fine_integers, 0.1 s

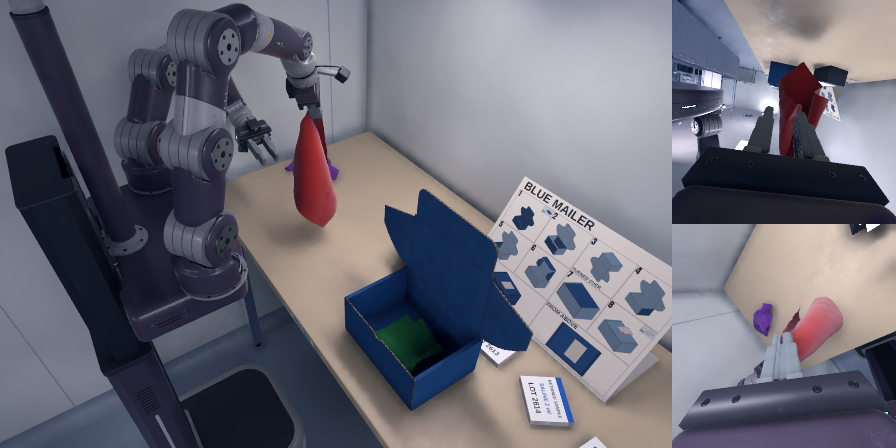R 446 67 385, 34 27 -90, -46 -79 -41, 2. L 374 232 192, 2 -95 -30, 100 3 -1, 30. Base. Camera -64 -870 951, 38 65 -66, 85 -53 -3
44589,6708,38482,-26472,7575,-3676,175,37448,23226,19173,14069,14510,-10370,3025,0,0,0

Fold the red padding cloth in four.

44582,6702,38475,-26486,7558,-3686,45,37438,23230,19184,14053,14506,-10368,3025,-1,8,1
